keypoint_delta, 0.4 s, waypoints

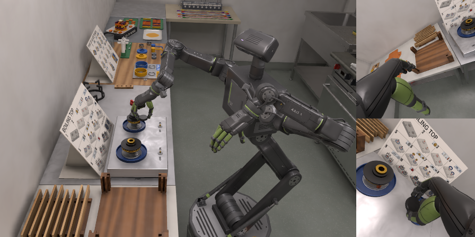R -124 878 1339, 0 100 1, -99 0 -14, 36, tips 15 18 124, 24 69 126, 7 70 125, -10 42 56, -22 41 51. L 215 707 930, 0 100 0, 95 0 31, 96, tips 15 12 123, 21 -106 124, 4 -106 125, -13 -107 122, -28 -104 102. Base. Camera 1060, 3 55 83, 100 -5 0

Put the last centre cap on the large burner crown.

R474501407482500503514500494t501513498i499494499m500494498r500500500l501499501 L500500500500500499500500499 B500500500
